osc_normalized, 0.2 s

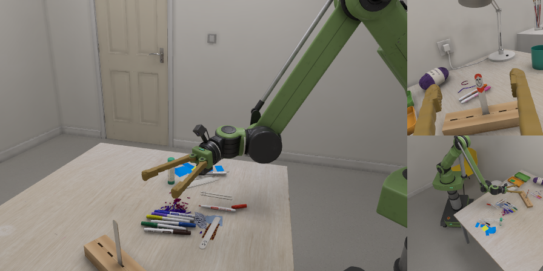R 315 838 930, -26 95 -16, 96 27 1, 96. Camera -260 1085 1278, 79 -50 -34, -52 -85 3

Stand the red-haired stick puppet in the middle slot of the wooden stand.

[0.009, -0.038, 0.020, 0.000, 0.000, 0.000, -1.00]
